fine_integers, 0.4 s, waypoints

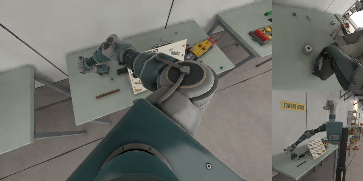R 575 -206 9, -1 -1 -100, -23 -97 1, 9, tips 18 30 106, 18 63 108, 6 44 65, -10 42 58, -22 41 52. Base. Head -49 69. Camera 92 -45 732, 23 -27 -93, -76 -65 0
57505,-20642,871,31114,-3628,-213,875,1776,2975,10644,1791,6270,10798,624,4430,6508,-1036,4184,5779,-2168,4116,5235,0,0,0,-8593,12002

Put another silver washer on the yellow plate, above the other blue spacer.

57353,-20982,8963,31188,-2999,-201,496,1753,3177,10532,1816,5972,10646,624,4438,6675,-980,4151,5876,-2073,4018,5350,-3,-1,-1,-8583,12002
